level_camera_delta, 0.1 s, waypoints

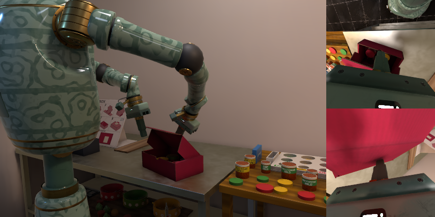R 52 273 1148, -36 83 44, -69 -55 47, 0. L -88 234 1069, 23 97 -8, -60 20 77, 0. Base. Camera 1273, 0 12 99, 100 4 0

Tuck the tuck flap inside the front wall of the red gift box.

R501501498500501499500 L500501500500500500500 B500500500
